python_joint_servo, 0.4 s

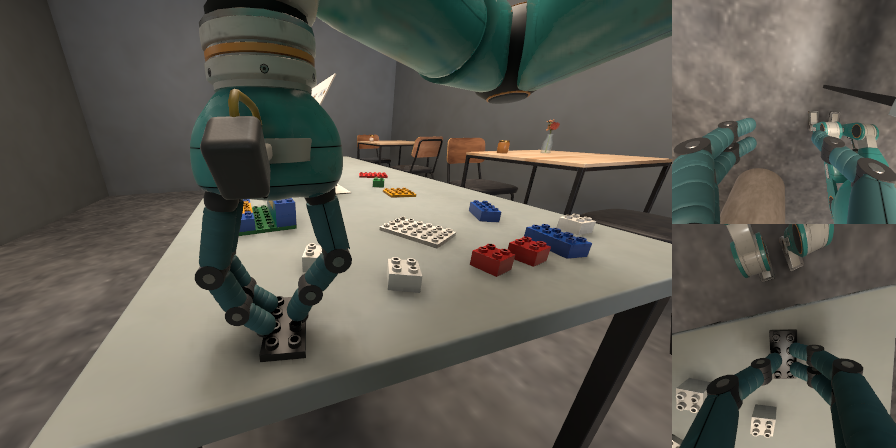R joints 101 50 -66 135 83 -96 33, 336 -70 25, -1 0 -100, 28 96 0, 7, tips 0 -11 146, 12 14 147, -12 14 146. L joints 136 125 -83 131 -66 100 -52, 330 391 195, 0 0 -100, 0 -100 0, 60, tips 0 39 145, 12 -38 147, -12 -38 147. Torso joints 309. Base. Camera 171 -39 151, 85 -39 -35, -42 -91 0
right.servo_j([1.768, 0.877, -1.155, 2.364, 1.447, -1.683, 0.575])
right.gripper.move(0.007)
right.move_thumb(0.000, -0.011, 0.146)
right.move_index(0.012, 0.014, 0.147)
right.move_middle(-0.012, 0.014, 0.146)
left.servo_j([2.377, 2.175, -1.444, 2.295, -1.158, 1.753, -0.908])
left.gripper.move(0.060)
left.move_thumb(0.000, 0.039, 0.145)
left.move_index(0.012, -0.038, 0.147)
left.move_middle(-0.012, -0.038, 0.147)
torso.move(0.309)
base.move(0.000, 0.000, 0.000)

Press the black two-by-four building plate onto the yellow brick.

right.servo_j([1.776, 0.877, -1.148, 2.365, 1.462, -1.689, 0.580])
right.gripper.move(0.000)
right.move_thumb(0.000, 0.002, 0.140)
right.move_index(0.012, 0.003, 0.143)
right.move_middle(-0.012, 0.005, 0.143)
left.move_index(0.012, -0.039, 0.147)
left.move_middle(-0.012, -0.039, 0.147)
